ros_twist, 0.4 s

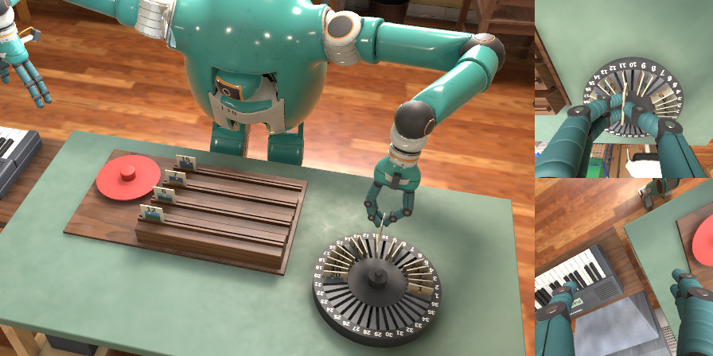R 272 -522 192, 0 0 -100, 48 88 0, 126, tips 0 -75 146, 12 74 147, -12 74 147. L 512 351 129, 21 -10 -97, 21 98 -5, 0, tips 0 6 144, 12 -7 146, -12 -7 146. Base. Camera 1322 217 1039, -70 -9 -71, -14 99 0

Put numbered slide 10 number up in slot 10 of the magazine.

right_twist: {linear: {x: 0.000, y: 0.000, z: 0.000}, angular: {x: 0.00, y: 0.00, z: 0.00}}
right_gripper: {position: 0.126}
right_thumb: {thumb_x: 0.000, thumb_y: 0.000, thumb_z: 0.000}
right_index: {index_x: 0.000, index_y: 0.000, index_z: 0.000}
right_middle: {middle_x: 0.000, middle_y: 0.000, middle_z: 0.000}
left_twist: {linear: {x: -0.002, y: 0.033, z: -0.026}, angular: {x: -0.02, y: -0.01, z: 0.11}}
left_gripper: {position: 0.000}
left_thumb: {thumb_x: 0.000, thumb_y: 0.000, thumb_z: 0.000}
left_index: {index_x: 0.000, index_y: 0.000, index_z: 0.000}
left_middle: {middle_x: 0.000, middle_y: 0.000, middle_z: 0.000}
cmd_vel: {linear: {x: 0.000, y: 0.000}, angular: {z: 0.000}}
